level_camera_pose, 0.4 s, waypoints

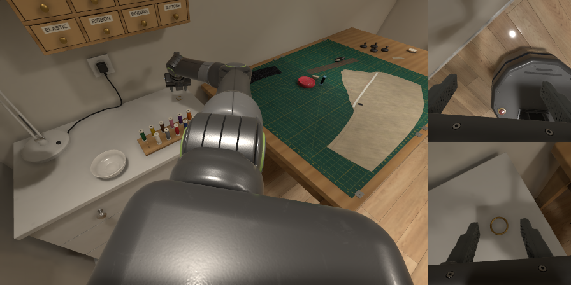R -175 537 798, -15 84 51, 98 4 22, 53. L -310 763 -262, 0 100 0, 18 0 98, 110. Camera 1464, 0 77 64, 100 0 0
R456634449485584551598504522053 L422691184500600500518500598110

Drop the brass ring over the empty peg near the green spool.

R454644453493592539598501517053
